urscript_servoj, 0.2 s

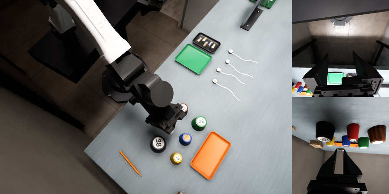R joints -14 33 97 0 88 -1, 594 -423 77, 75 -14 -64, 19 98 1, 21. L joints 52 27 86 65 91 51, 265 -10 107, 3 -2 -100, 2 100 -2, 75. Camera 605 -557 611, -23 33 -92, 86 52 -3
servoj([-0.2357, 0.5772, 1.6995, -0.0077, 1.5328, -0.0211]) # right
rq_move(184) # right
servoj([0.9016, 0.4719, 1.5072, 1.1258, 1.5847, 0.8863]) # left
rq_move(0) # left

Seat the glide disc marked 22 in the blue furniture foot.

servoj([-0.2152, 0.6808, 1.5452, 0.0206, 1.5151, -0.0332]) # right
rq_move(197) # right
